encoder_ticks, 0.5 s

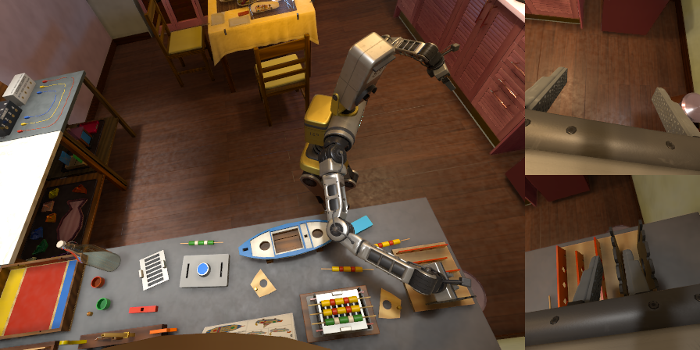R joints 57 68 -33 62 -81 73 -46, 555 -510 180, 62 36 -70, 50 -86 -1, 27. L joints 97 83 -67 127 -110 93 60, 426 378 285, 64 24 -73, 34 -94 0, 110. Torso joints 404. Base. Camera 159 -849 1226, -32 42 -85, 91 40 -15
2696,2819,1668,2749,1129,2880,1527,27,3149,2991,1283,3498,797,3106,2726,110,404,0,0,2048

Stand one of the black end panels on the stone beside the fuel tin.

2674,2820,1668,2748,1135,2860,1512,27,3149,2990,1283,3498,797,3106,2726,110,404,0,0,2048
